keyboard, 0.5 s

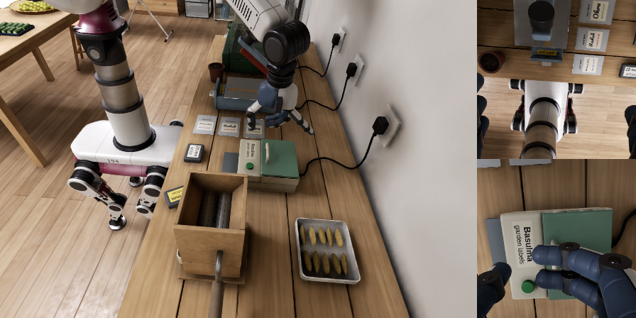R 109 430 547, 2 99 12, 100 -2 -4, 25, tips 0 -53 145, 23 -10 131, 0 -10 131, -23 102 129. L -37 199 863, 0 100 0, -7 0 -100, 126, tips 0 76 145, 23 -74 147, 0 -74 147, -23 -74 147. Camera 1391, 3 72 70, 100 -4 0

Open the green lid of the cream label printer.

R> d4 f4 w1 e1 x1
